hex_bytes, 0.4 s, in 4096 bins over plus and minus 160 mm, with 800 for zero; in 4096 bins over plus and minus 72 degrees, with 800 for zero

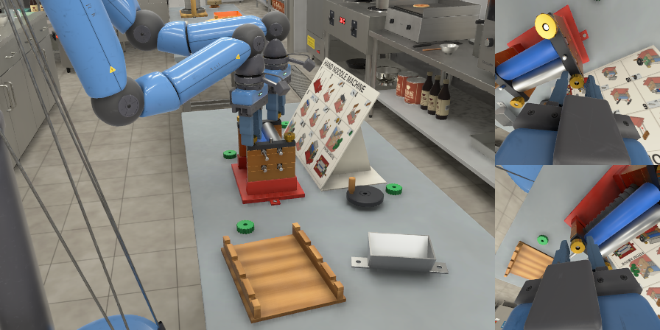R -6 438 1093, 0 100 0, 44 0 90, 35. L 60 438 1258, 0 100 0, 44 0 90, 36. Base. Camera 600, -2 42 91, 100 4 0

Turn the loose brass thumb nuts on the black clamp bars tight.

8028077FF801800727FFF800800800801800724FFF800800800
